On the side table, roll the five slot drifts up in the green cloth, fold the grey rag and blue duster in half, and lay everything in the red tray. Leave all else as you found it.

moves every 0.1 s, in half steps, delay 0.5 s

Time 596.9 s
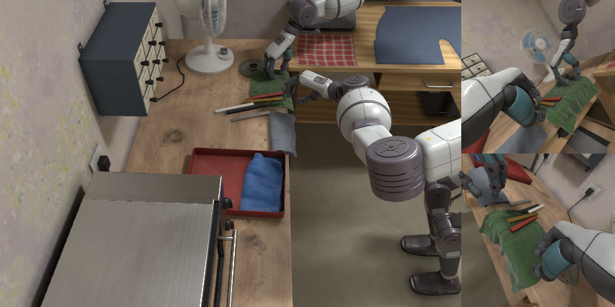C548 R534752590500600500413500451024t521536653i530580655m506581654e661682645 L546739542457585530570552452022t522463653i530421655m506421655e581675400

L457516515497492495500e493498533
Ri499501500 L461526512497492495500
R500504500 L473530509497494495500
L480530505
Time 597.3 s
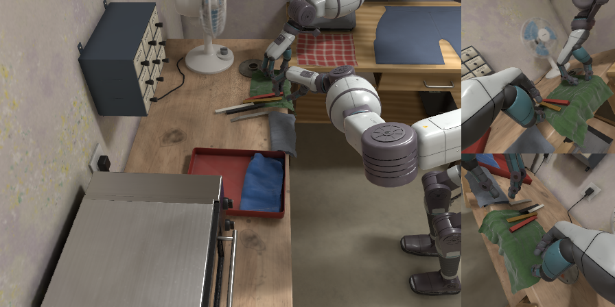C548 R534752590500600500413500451024t521536653i530580655m506581654e661683645 L537739545460588525575547454022t522463653i530421655m506421655e579672405

L486522505499498498500
Rt501500500 L491516504
L495508503
hold
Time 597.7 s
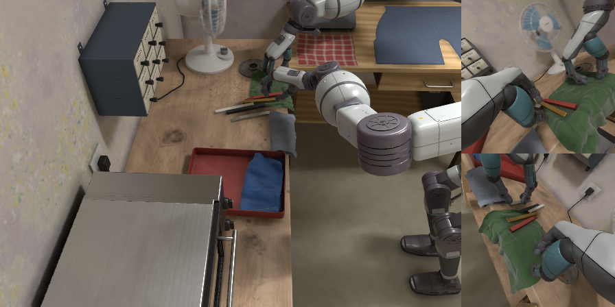C548 R534752590500600500413500451024t521536653i530580654m506581654e661682645 L527743548463591520580542457022t522463653i530421655m506421655e578673413

hold
hold
L500502500
Ri501500501 L500506500
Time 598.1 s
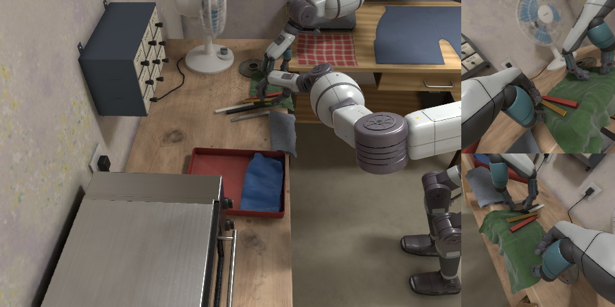C548 R534752590500600500413500451024t521536653i529580654m506581654e661683645 L525747549464592519581540458022t522463653i530421655m506421655e578675415

L500508500e499498504
L498508499
L498506501
L500508500
L500508500
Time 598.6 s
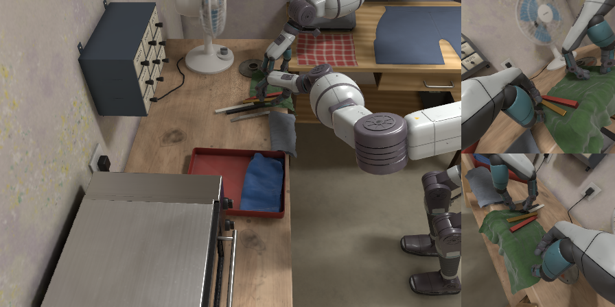C548 R534752590500600500413500450024t521536653i530581654m506581654e661682645 L525748548464591519581541458022t522463653i530421655m506421655e578675415

Ri500501500 L500508500
L500508500
L500508500
Ri499501500 L500508500
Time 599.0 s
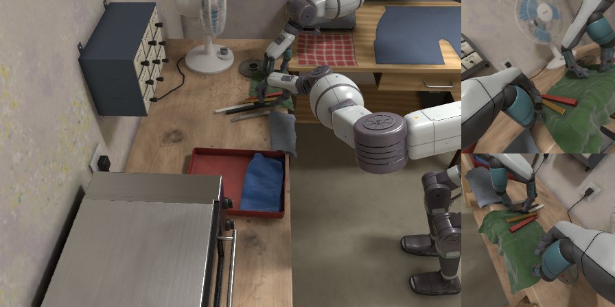C548 R534752590500600500413500451024t522536653i530580655m506581654e661682645 L525749549464591519581541458022t522463653i530421655m506421655e578675416

R500500500500500500500 L500500500
hold
L498500501
hold
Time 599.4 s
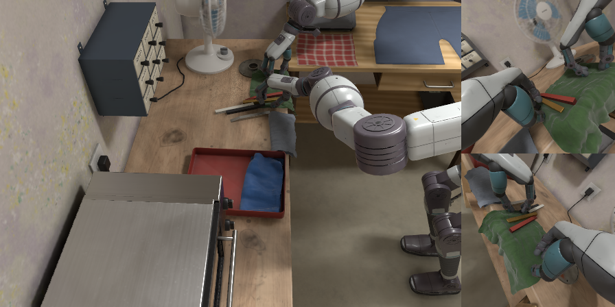C548 R534752590500600500413500451024t522536653i530580655m506581654e661683645 L525751548464591519581541458022t521463653i530421655m506421655e578676416

hold
Ri501500500
R498502499
R496502499 L496502499
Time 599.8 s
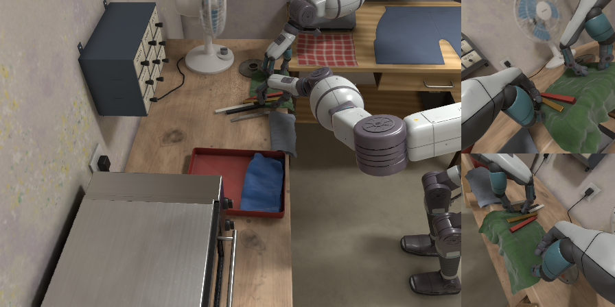C548 R534752590500600500413500451024t522536653i529581655m506581654e661682645 L525751548464591519581540458022t521463653i530421655m506421655e578677416

R494504498 L494502498
R492504498 L490504497
R491504495 L488504497
R489504495 L489502495
R488504497t499501500 L489502495t499501501
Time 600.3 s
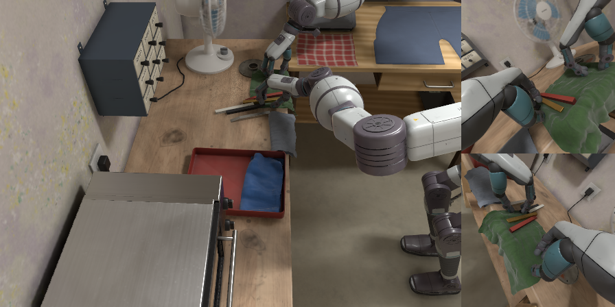C548 R534752590500600500413500451024t522536653i530580654m506581654e661683645 L525751548464591519581541458022t521463653i530421655m506421655e578677416

R488504497 L486502496
R489504495 L486502496
R489504495i499501501 L487502494
R488504497t500501500 L489502495
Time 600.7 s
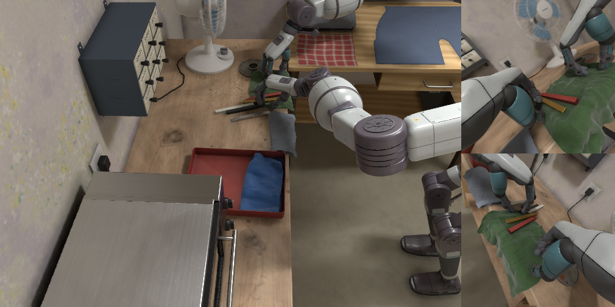C548 R532752590500600500413500451024t522535653i530580654m506581654e659683644 L523751548464591519581540458022t522463653i530421655m506421655e578677415

R488504497 L488502497t499502500
R489504495 L488502497
R487504494i500503501 L488502497
R486504496i500504500 L489502495
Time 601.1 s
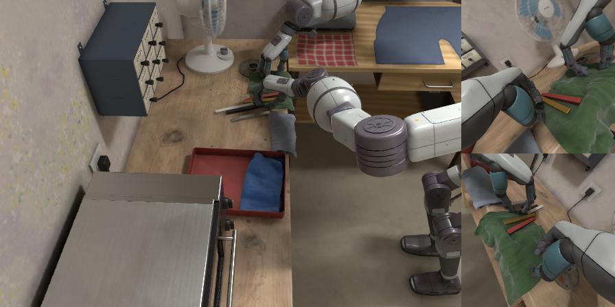C548 R530752589500600500413500451024t521535653i530579654m506581654e657684643 L521751547464591519581540458022t522463654i530421655m506421655e578677415

R488504497 L489502495
R489504495 L486500496t498501500
R489502495t501501499 L486500496
R488502497 L488500497
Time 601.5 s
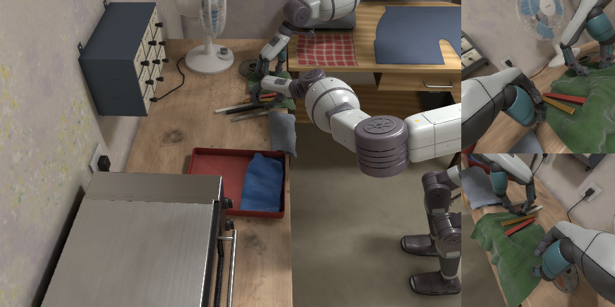C548 R528752588500600499413500451023t521536653i529578655m506581654e655685642 L518750546464591519581540458023t522464654i530421655m506421655e578677414

R490502497t501501500i501502501 L492502498t500500499
R494502498t500499500 Lt501500500
R496504499t500502500i500499500m500499500 L498502499
R498504499t500506499i500496499m500498500 Lt501500500
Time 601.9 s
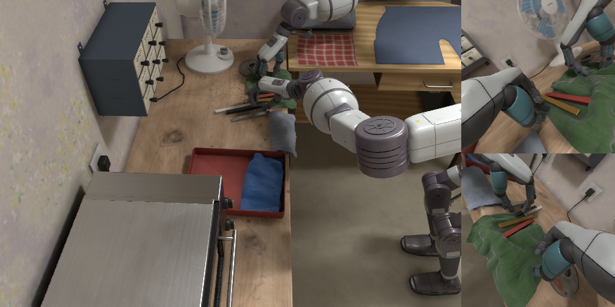C548 R526752587500600500413500451024t521536653i529581654m506581654e653685641 L516750545464591519581540458023t520464654i530421655m506421655e578676414

Rt500508498i500495498m500497499
Rt500505499i500496499
Rt500501500i500499500m500499500
hold
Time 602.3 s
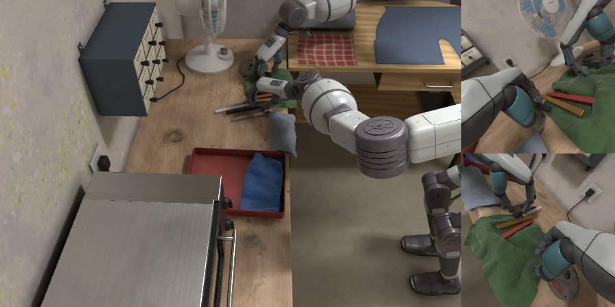C548 R525752587500600499413499451024t522536653i530581655m506580654e652686641 L515751545464591519581540458023t521464653i530421655m506421655e578677414

hold
Rt500501500i500499500m500499500
Rt500499500i500500501 L499500502
L498492501
Rt500498501i500501501 L496484501
Rt500498501 L490474499
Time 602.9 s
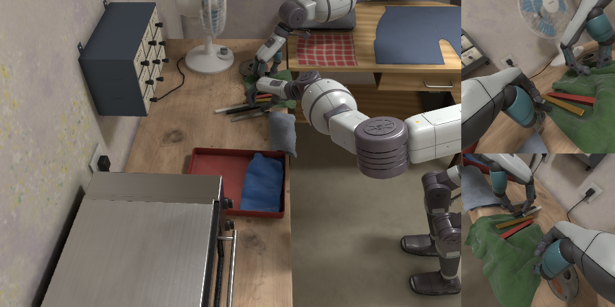C548 R525752587500600500413500451014t522542652i530576654m506577654e652686641 L515751545464591519581540458022t521463653i530421655m506421655e578677414

L486470498e496474499
L482476497493508494500
L482486499487518488500
L479492501483522485500
L482494499483524485500
L480494499483526485500e492424531
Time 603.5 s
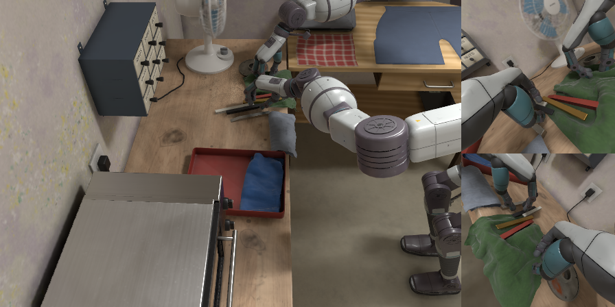C548 R525752587500600499413499451016t521540653i530576654m506577654e652686641 L513747545464591519581541458023t521463653i530421655m506421655e578673413

L478494498483526485500e493420542
L476494498483524485500e496434545
L476496498484524483500e497464541
L476496498484524483500e497498532
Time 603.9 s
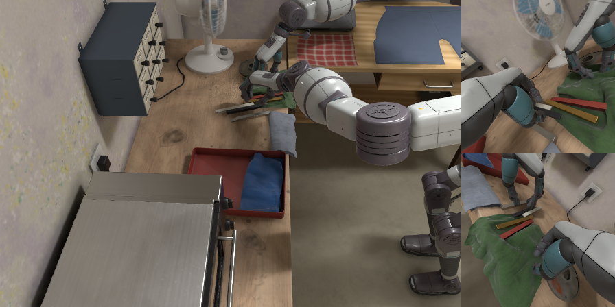C548 R525752587500600499413499451016t521540653i530576654m506577654e652685641 L510744544473595513578530445023t521464653i530421655m506421655e576661416

L478500498481524485500e499524527
L476500498481524485500
L477502500481526485500
L479500501483526485500
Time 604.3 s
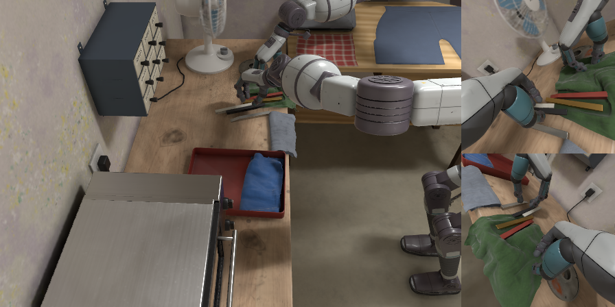C548 R525752587500600499413499451016t521540653i530576654m506577654e652686641 L506743543484599505568514428023t521464653i530421655m506421655e575648425

L479500501483526485500
L478500498483526485500
L477502500483524487500
L479500501484522489500
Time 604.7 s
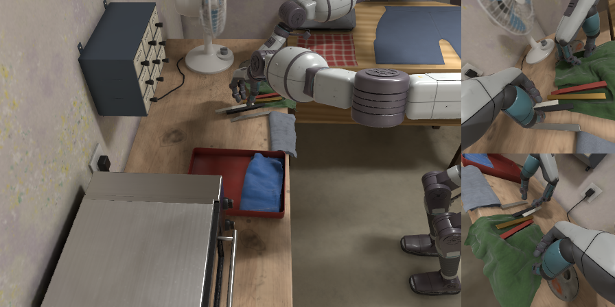C548 R525752587500600500413499451016t521540653i530576654m506577654e652685641 L501743542495600493555497417023t521464653i530421655m506421655e575654432

L483500502486518490500
L487498501488514492500
L492502500491510495500
L496500499494506498500
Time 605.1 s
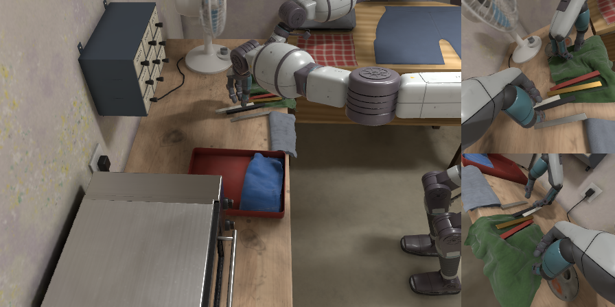C548 R525752587500600500413499451016t521540653i530576654m506577654e652685641 L497743542504598481538481409023t521464653i530421655m506421655e576662446

L498502499
hold
hold
R502494501
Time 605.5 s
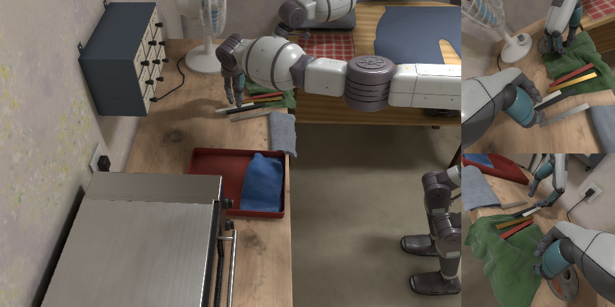C548 R525752587500600499413499451016t521540653i530576654m506577654e652685641 L494743541507596472525471408023t521464653i530421655m506421655e579665463

R502484499
R505472497
R511464497t500496501i500504500m500503501
R522460494496502505500
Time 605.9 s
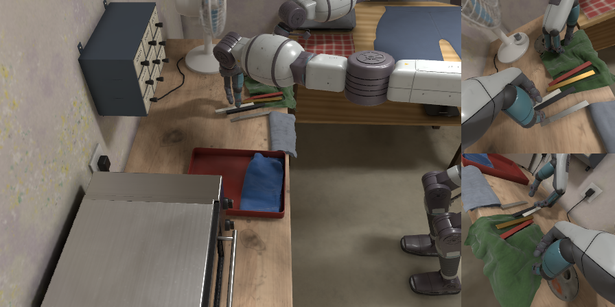C548 R525752587500600500413499451016t521540653i530576654m506577654e652685641 L494743541507595470523469408023t521464653i530421655m506421655e580666465

R520474495496504505500t500497500
R511490499
Rm500501500
hold
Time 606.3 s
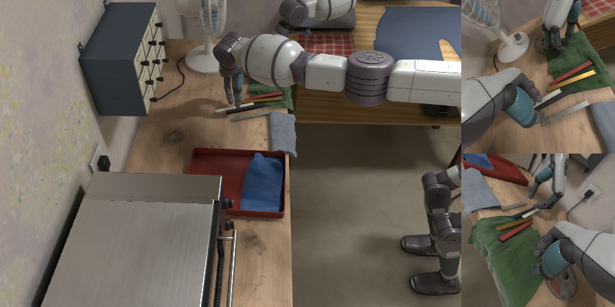C548 R526748587500600500413500451017t521540653i530577655m506577654e653684642 L494743541507595470523469408023t521464653i530421655m506421655e580666465

hold
L504500501 B501500500
L510498503 B503501500
L512500501 B506501500
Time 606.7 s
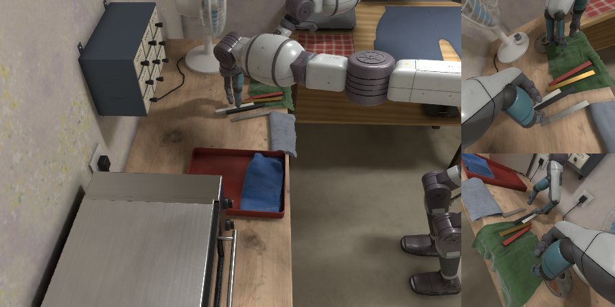C548 R529743586497600498412497452023t521536653i530580655m506580655e657682644 L494743541507595470523469408023t521464653i530421655m506421655e580666465

L515502500 B508502500
L518504503 B510502500
L522500504 B512503500
L526498503 B513503500
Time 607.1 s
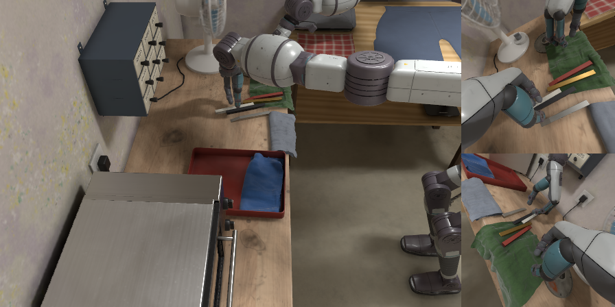C548 R528743586497600498412497452023t521536653i530580655m506580655e656682644 L494743541507595470523469408023t521464653i530421655m506421655e579665463

L530500504 B514503500
L532502503 B515503500
L532502505 B515504500
L530502504e496484476 B516504500
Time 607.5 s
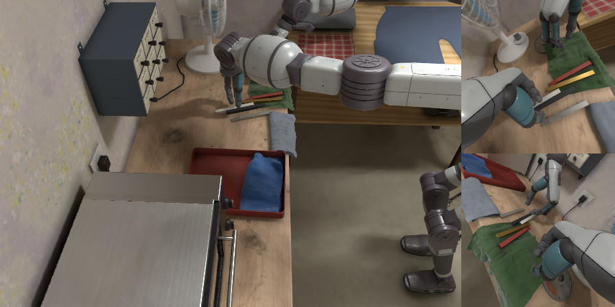C548 R525744585497600498412497452023t521536653i530580655m506580655e652682643 L494743541507595470523469408023t521464653i530421655m506421655e573664456

L532500505 B516503499
L530496504 B515503500
L532502505 B514503500
L528500503 B513503500
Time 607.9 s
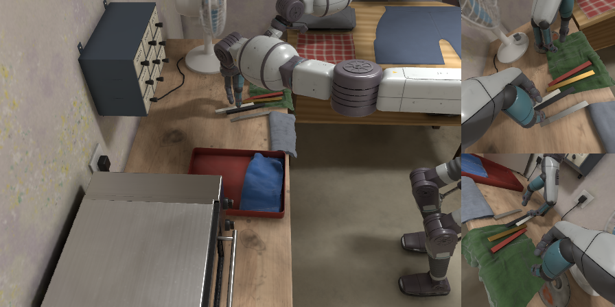C548 R519743584497600498412497452023t521536653i530580655m506580655e648682643 L494743541507595470523469408023t521464653i530421655m506421655e567662450

L524500502 B512503500
L520500503 B510502500
L516500502 B508502500
L512500503 B506501500
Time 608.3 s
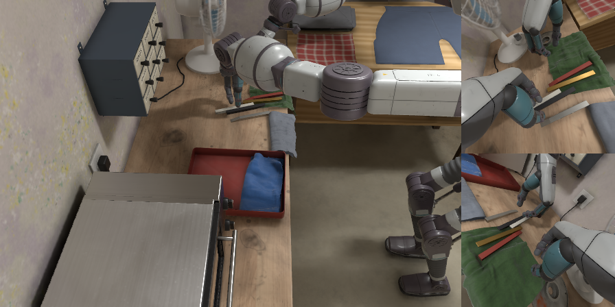C548 R512744584497600498412497452023t521536653i530580655m506580655e639682641 L494743541507595470523469408023t521464653i530421655m506421655e558659443

L508498502 B504501500
L504498499
hold
hold
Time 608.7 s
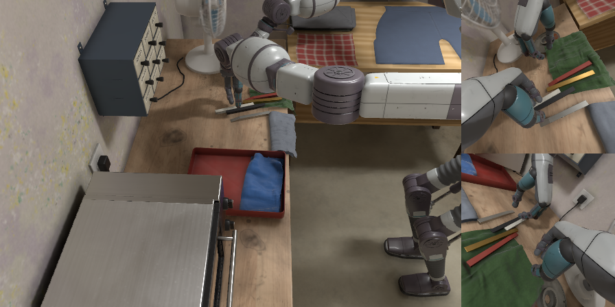C548 R507744583497600498412497452023t521536653i530580655m506580655e635682641 L494743541507595470523469408023t521464653i530421655m506421655e553658440

hold
hold
hold
L501504498
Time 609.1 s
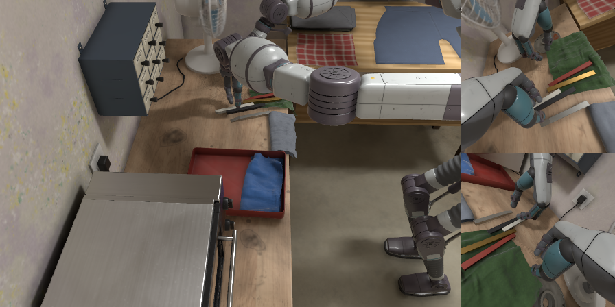C548 R505744583497600498412497452023t521536653i530580655m506580655e634682641 L494743541507595470523469408023t521464653i530421655m506421655e552658439

L501506498
L499510496
L500510494
L500510494
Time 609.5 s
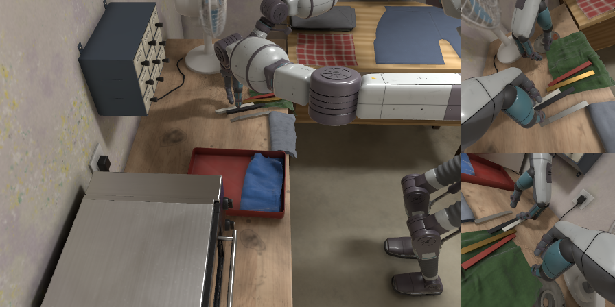C548 R506744583497600498412497452023t521536653i530580655m506580655e634682641 L494743541507595470523469408023t521464653i530421655m506421655e552658439

L499508496
L501506498
hold
hold
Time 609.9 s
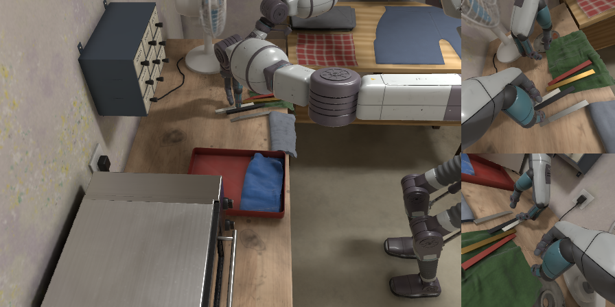C548 R506743583497600498412497452023t521536653i530580655m506580655e634682641 L494745541507595470523469408023t521464653i530421655m506421655e552659438

hold
hold
L500502500
L500504500
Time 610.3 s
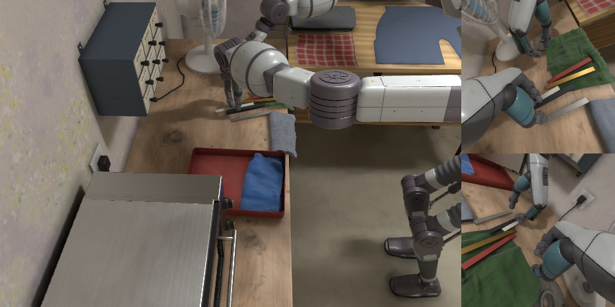C548 R506744583497600498412497452023t521536653i530580655m506580655e634682641 L494746540507595470523469408023t521464653i530421655m506421655e552660438

L500506500
L500506500
L500504500
L500504500
L500504500
L500506500
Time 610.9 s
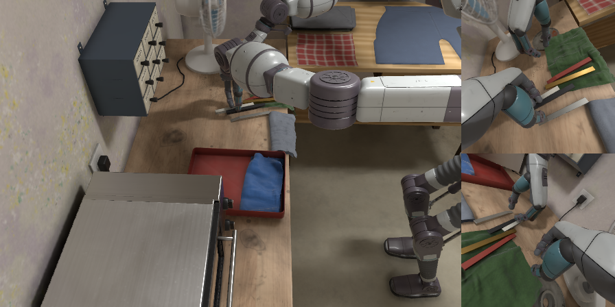C548 R506744583497600498412497452023t521536653i530580655m506580655e634682641 L494747540507595470523469408023t521464653i530421655m506421655e552660438

hold
L500504500
L500504500
L500506500
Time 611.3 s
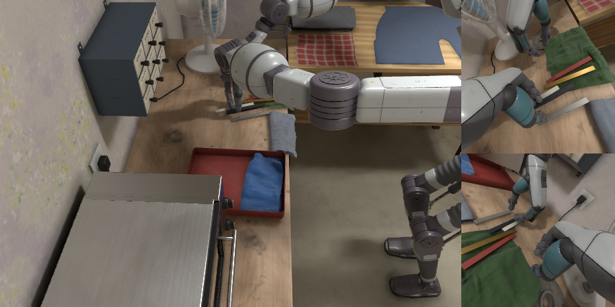C548 R506744583497600498412497452023t521536653i530580655m506580655e634682641 L494748540507595470523469408023t521464653i530421655m506421655e552661438

L500506500
L500500500
hold
hold
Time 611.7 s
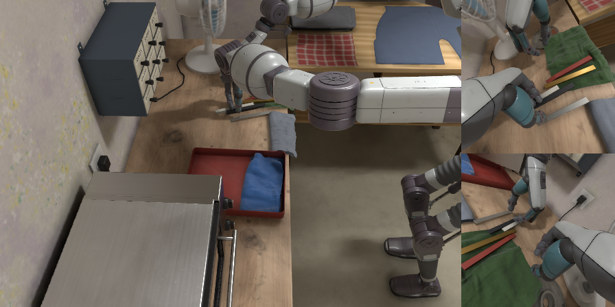C548 R506744583497600498412497452023t521536653i530580655m506580655e634682641 L494749540507595470523469408023t521464653i530421655m506421655e552661438

hold
hold
hold
hold
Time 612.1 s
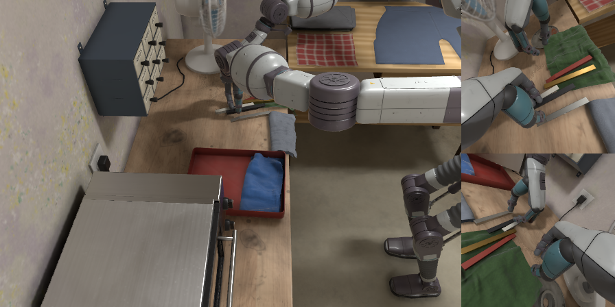C548 R506744583497600498412497452023t521536653i530580655m506580655e634682641 L494749540507595470523469408022t521464653i530421655m506421655e552662438

L496502499
L492502498
L486502496
L483502495
L479504494i501499500
L477504494
L477502494i500498501
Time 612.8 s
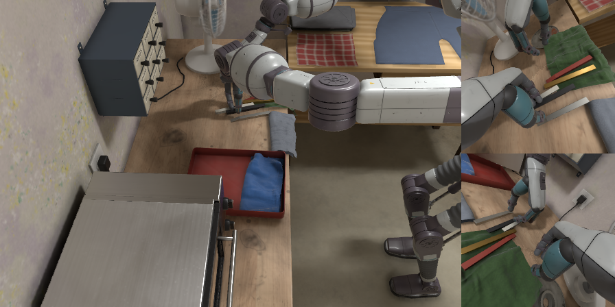C548 R506743583497600498412497452023t521536653i530580655m506580655e634682641 L494749540507595470523469408022t521464653i530421654m506421655e552662439

L476502496
L474502495
L475504493i500497501
L475504493
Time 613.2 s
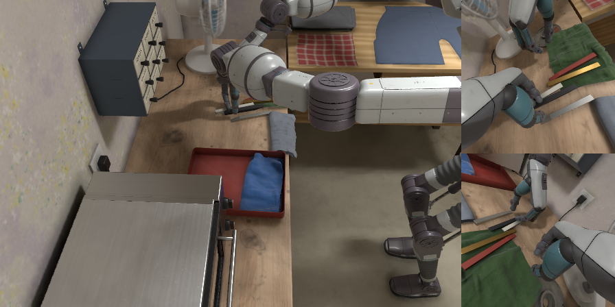C548 R506743583497600498412497452023t521536653i530580655m506580655e634682641 L490749539507595470523469408022t521464653i530422654m506421655e553664440

L475504493
L472504495
L472504495i500496500
L475504493
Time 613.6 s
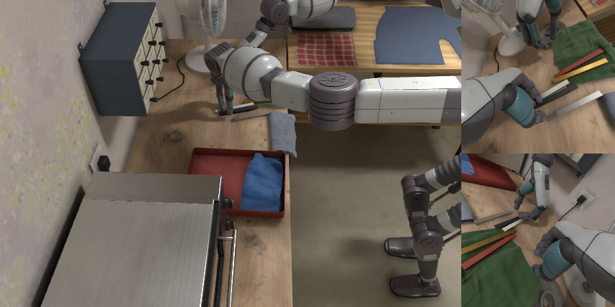C548 R506743583497600498412497452023t521536653i530580655m506580655e634682641 L485749538507595470523469408022t521464653i530422655m506421655e553665444

L477504494
L478502496
L480502497i499497501
L486502498
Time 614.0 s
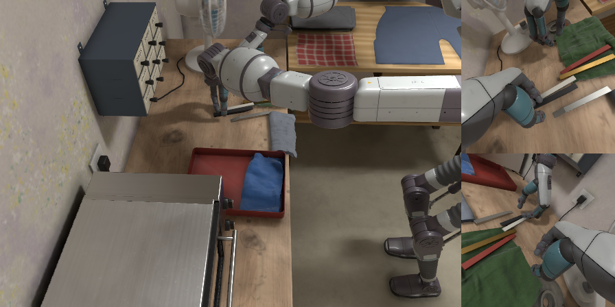C548 R506743583497600498412497452023t521536653i530580655m506580655e634682641 L479749537508595470523469408022t521464653i530422655m506421655e554667448

L490504497
hold
hold
L498504499
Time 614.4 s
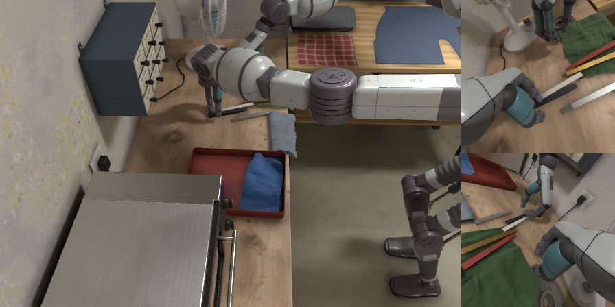C548 R506743583497600498412497452023t521536653i530580655m506580655e634682641 L475749535508595470523469408023t521464653i530420654m506421655e555669453

L497504497
L493504494
L486502490
L481502487i501498501
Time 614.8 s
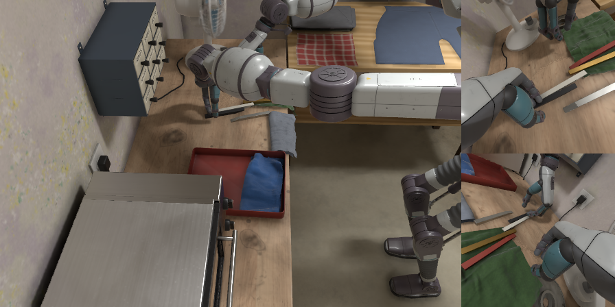C548 R506743583497600498412497452023t521536653i530580655m506580655e634682641 L473749535507595470523469408023t521464653i529421654m506421655e555669454

L479502486
L479502484
L479502484
L479500484
L481500487
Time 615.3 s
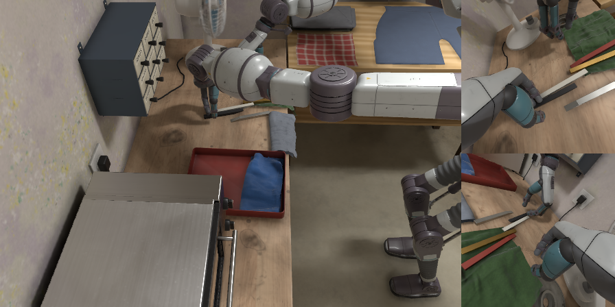C548 R506743583497600498412497452023t521536653i530580655m506580655e634682641 L471749534507595470523469408023t521464653i529420655m506421655e556670456

L483500487i499500500
L488500491
L492500492
L495500496i500501500
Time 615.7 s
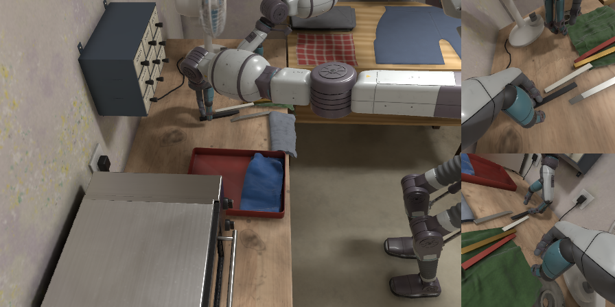C548 R506743583497600498412497452023t521536653i530580655m506580655e634682641 L467749531508595470523469408023t521464653i530420655m506421655e558671462

hold
hold
hold
Le509500521
